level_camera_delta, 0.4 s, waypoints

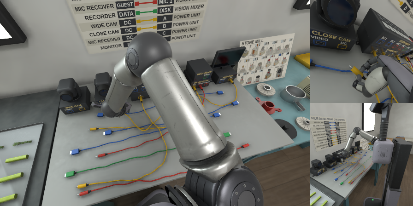R -166 589 392, -23 97 2, 46 10 88, 1, tips 15 29 90, 16 47 92, 6 38 52, -8 36 47. Base. Head -35 52. Camera 631, 0 79 61, 100 0 0

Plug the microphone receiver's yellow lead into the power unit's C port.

R648500528494554504499t503522486i505478482m500500501r500500500 B500500500 E501500
